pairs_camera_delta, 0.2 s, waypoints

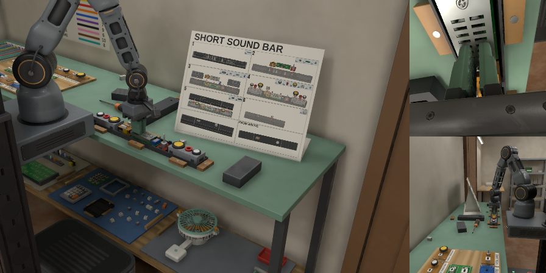R -226 -27 1442, -4 88 47, -60 35 -72, 8. Base. Camera 695, 4 -89 -46

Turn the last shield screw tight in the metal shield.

position x=-4 y=+2 z=-4 rotation rx=-1.4 ry=+26.6 rz=+13.5 grip=-2 | base forward=+0 left=+0 turn_left=+0.0
